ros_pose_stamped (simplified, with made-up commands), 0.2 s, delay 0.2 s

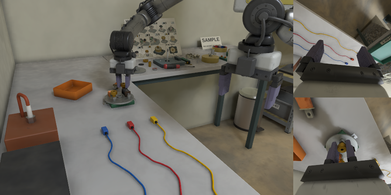R 367 -436 63, 0 0 -100, -55 83 0, 23. L 443 67 190, 0 0 -100, 0 100 0, 94. Base. Camera 958 225 396, -68 -61 -41, -67 74 1
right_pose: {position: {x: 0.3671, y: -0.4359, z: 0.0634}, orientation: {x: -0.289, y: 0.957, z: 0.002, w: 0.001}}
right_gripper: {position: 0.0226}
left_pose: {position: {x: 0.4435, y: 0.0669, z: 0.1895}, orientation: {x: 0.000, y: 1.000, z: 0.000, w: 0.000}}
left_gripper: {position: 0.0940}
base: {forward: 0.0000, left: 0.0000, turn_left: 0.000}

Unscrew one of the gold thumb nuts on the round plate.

right_pose: {position: {x: 0.3679, y: -0.4366, z: 0.0633}, orientation: {x: -0.688, y: 0.726, z: 0.000, w: 0.000}}
right_gripper: {position: 0.0000}
left_pose: {position: {x: 0.4437, y: 0.0668, z: 0.1897}, orientation: {x: 0.000, y: 1.000, z: 0.000, w: 0.000}}
base: {forward: -0.0001, left: 0.0000, turn_left: 0.000}
